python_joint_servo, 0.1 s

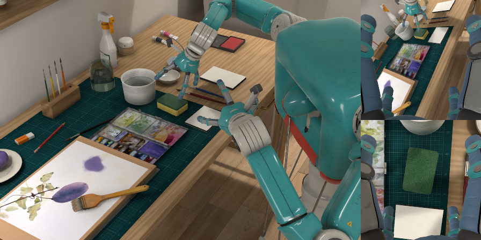R joints 32 84 -28 138 -121 95 57, 386 -410 842, 36 -30 -88, -93 -8 -35, 126, tips 0 -73 123, 72 0 123, 0 72 123, -72 0 123. L joints 48 46 -15 125 -71 65 -98, 361 70 1034, -7 -94 -32, -98 0 22, 126, tips 0 73 123, 73 0 123, 0 -73 123, -73 0 123. Torso joints 328. Camera 729 1144 1812, -18 -79 -58, -97 23 -2
right.servo_j([0.559, 1.471, -0.491, 2.413, -2.119, 1.666, 0.992])
right.gripper.move(0.126)
right.move_thumb(0.000, -0.073, 0.123)
right.move_index(0.072, 0.000, 0.123)
right.move_middle(0.000, 0.072, 0.123)
right.move_ring(-0.072, 0.000, 0.123)
left.servo_j([0.836, 0.796, -0.269, 2.185, -1.239, 1.129, -1.716])
left.gripper.move(0.126)
left.move_thumb(0.000, 0.073, 0.123)
left.move_index(0.073, 0.000, 0.123)
left.move_middle(0.000, -0.073, 0.123)
left.move_ring(-0.073, 0.000, 0.123)
torso.move(0.328)

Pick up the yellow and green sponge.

right.servo_j([0.550, 1.454, -0.509, 2.400, -2.158, 1.661, 0.995])
right.move_thumb(0.000, -0.070, 0.123)
right.move_index(0.070, 0.000, 0.123)
right.move_middle(0.000, 0.070, 0.123)
right.move_ring(-0.070, 0.000, 0.123)
